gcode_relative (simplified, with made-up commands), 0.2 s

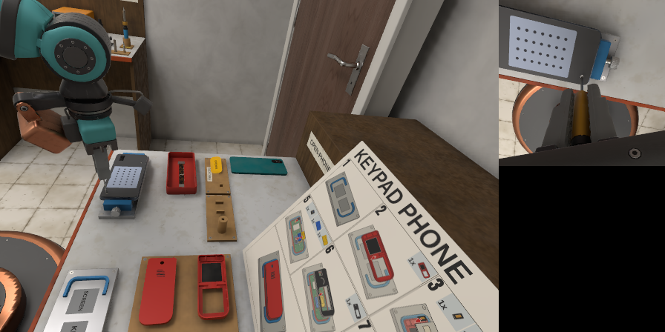R 393 127 96, 0 0 -100, 58 -82 0, 14. Camera 628 -303 450, 8 82 -57, 99 1 15

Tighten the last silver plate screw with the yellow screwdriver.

G91 G1 X0.4 Y0.4 Z4.0 A0.0 B0.0 C0.0 S0.3
